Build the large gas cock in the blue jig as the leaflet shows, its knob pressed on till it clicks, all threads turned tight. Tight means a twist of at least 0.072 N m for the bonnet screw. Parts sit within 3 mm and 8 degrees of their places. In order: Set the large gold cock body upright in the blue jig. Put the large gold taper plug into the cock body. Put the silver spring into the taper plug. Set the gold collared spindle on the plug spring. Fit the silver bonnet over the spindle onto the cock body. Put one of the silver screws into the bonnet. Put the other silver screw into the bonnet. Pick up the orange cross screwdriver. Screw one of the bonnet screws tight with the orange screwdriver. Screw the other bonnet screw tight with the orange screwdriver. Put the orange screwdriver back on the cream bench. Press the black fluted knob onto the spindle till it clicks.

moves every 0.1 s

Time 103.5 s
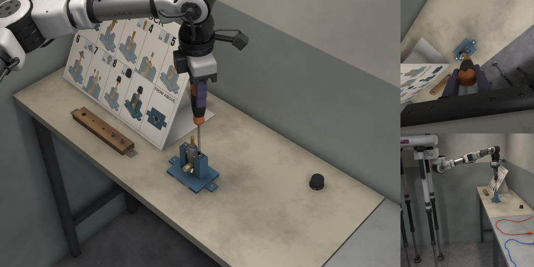C544 R494696478501600501528501404031e407660490

R500503500500515501500
hold
hold
R499500500500497500500
R499498501500490500500
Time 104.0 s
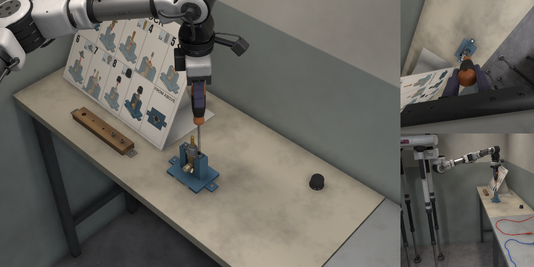C544 R494696478501600502507502400031e407660490

R500498501500472501500e500495499
R500498500500455501500e498481497
R500499500500446501500e496476496
R500500500500444500500e498480496
R500500500500444500500
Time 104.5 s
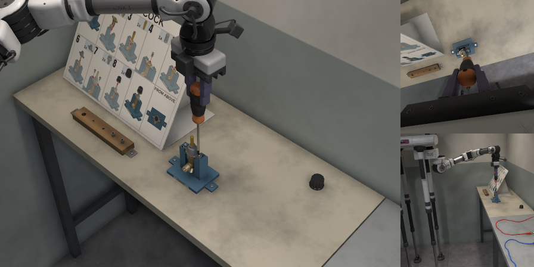C544 R494696478500600501574501433031e406652489

R500500500500444500500e499491498
R500500500500444500500
R500500500500448500500e499490497
R500502500500467500500
R500503500500491500500
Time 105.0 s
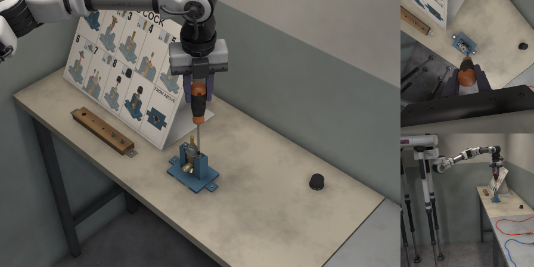C544 R494696478499600501599501515031e405648488

R500503500500521500500e500505502
R500503500500545500500
R500503500500557500500e501511503
R500503500500559500500
R500503500500560500500e501509502
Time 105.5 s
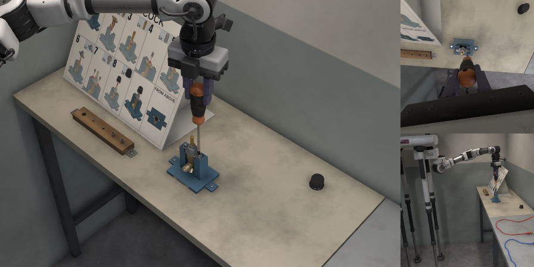C544 R494696478500600501585501447031e406652489

R500503500500560500500
R500503500500560500500e501510502
R500503500500556500500
R500503500500536500500
hold
